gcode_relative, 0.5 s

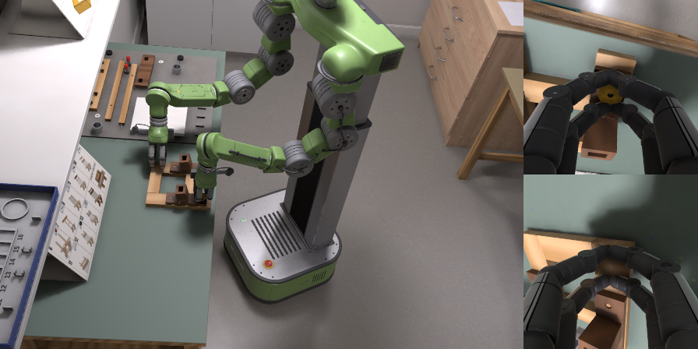R 539 -100 32, 18 37 -91, -40 -82 -41, 0, tips 18 -8 145, 18 5 144, -18 5 144, -18 -8 146. L 457 104 50, 8 -4 -100, 27 96 -2, 0, tips 19 2 145, 18 -4 145, -18 -3 145, -18 4 146. Base. Camera 945 1208 1579, -36 -55 -76, -89 44 10

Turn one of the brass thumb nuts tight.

T1 G91 G1 X0.0 Y0.0 Z0.0 A0.0 B0.0 C0.0 S0.5
T2 G91 G1 X0.3 Y0.6 Z-0.1 A4.0 B-0.1 C-41.8 S0.0
T2 M100 (middle) 0.0 1.0 -0.4
T2 M100 (ring) 0.0 -0.9 -0.1
